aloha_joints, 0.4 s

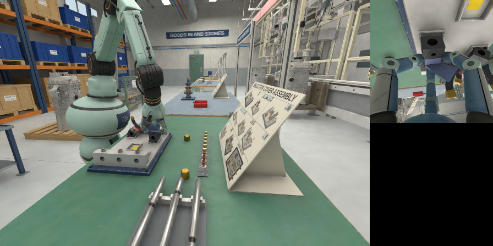R joints 41 44 99 21 57 153, 349 -241 876, -11 43 -90, -84 44 31, 31, tips 0 -23 145, 25 15 148, -16 8 147. Torso joints 305. Base. Camera 572 -918 1120, -14 95 -29, 99 14 -2
[0.723, 0.772, 1.729, 0.375, 0.990, 2.665, 0.22, 0.000, -0.023, 0.145, 0.025, 0.015, 0.148, -0.016, 0.008, 0.147, 0.305, 0.000, 0.000, 0.000]

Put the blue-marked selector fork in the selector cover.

[0.721, 0.786, 1.727, 0.377, 0.978, 2.663, 0.11, 0.000, -0.010, 0.139, 0.008, 0.002, 0.139, -0.006, 0.001, 0.142, 0.305, 0.000, 0.000, 0.000]
